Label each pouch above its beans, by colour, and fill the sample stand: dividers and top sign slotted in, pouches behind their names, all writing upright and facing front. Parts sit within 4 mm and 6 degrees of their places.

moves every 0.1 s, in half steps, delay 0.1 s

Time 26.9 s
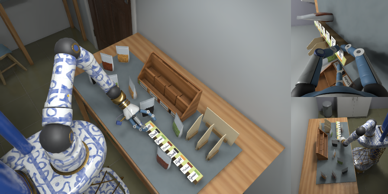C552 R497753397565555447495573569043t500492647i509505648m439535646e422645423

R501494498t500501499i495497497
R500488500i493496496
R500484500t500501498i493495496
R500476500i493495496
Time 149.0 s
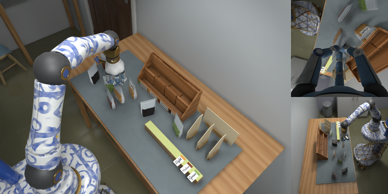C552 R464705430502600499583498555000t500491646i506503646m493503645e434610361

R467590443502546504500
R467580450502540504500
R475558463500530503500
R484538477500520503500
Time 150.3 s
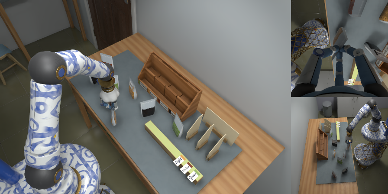C552 R456730414499600500599501515000t500491646i506503646m493503645e432610362

R502524497
R501518498500500497500t500511494i489494492m512494492
R500514497
R500512497
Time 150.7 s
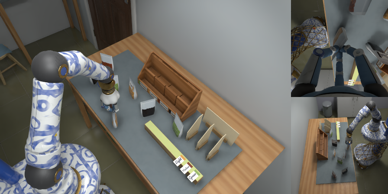C552 R456734413501600498599499515000t500491646i506504645m494504645e432612364

R500508500
Ri489493493
Rm510493493
hold
Rt500496499i503501500m497501500
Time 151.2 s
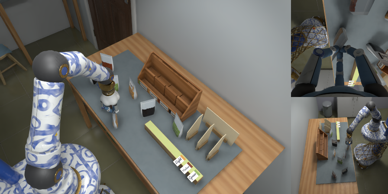C552 R456736413501600498599499515000t500491646i506504645m494504645e432612365

hold
Rt500496499i504501500m494502502
Rt500495500i503501500m493503504
Rt500495500i503502500m493504503
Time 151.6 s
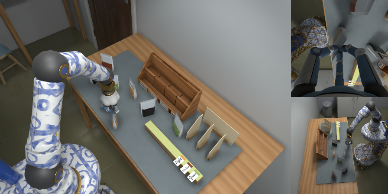C552 R456736413501600498599499515007t500487645i509505645m490506646e432612365

Rt500493501i503502500m493504503
Ri503502500m493504503
Rt500497501i503502499m493504502
Ri503502500m493504502
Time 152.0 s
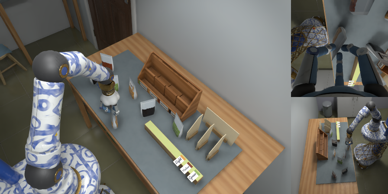C552 R456736413501600498599499515022t500480646i512507645m481511650e432612365

Ri503502500m493504502
Ri504502501m493504502
Ri504502500m494504501
Ri504502500m495503500
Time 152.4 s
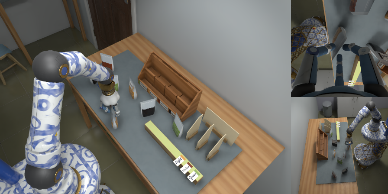C552 R456736413501600498599499515031t500479646i516510645m473515652e432612365

R500496500i510506501m490506500
R500478500i511506502m489506500
R500458500498498499500i511506502m489506500
R504456498495490497500i509505501m489506499
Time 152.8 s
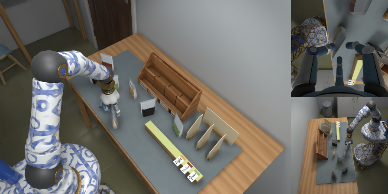C552 R456733413501600498599499515045t500479646i525515646m464521652e432611364

R509464494492480494500m489506498
R525474481487468491500m490506498
R542482468482458487500m489506498
R558492455477454484500m489507497
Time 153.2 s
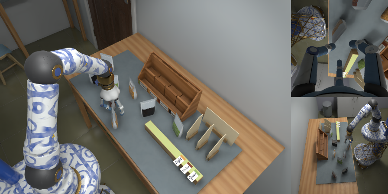C552 R460725410508599492594495534059t500479646i532518647m452527651e430609360

R569502446474452484500m489507497
R577514439473450486500m491505497
R578522437472452488500m494503498
R581528437469452488500
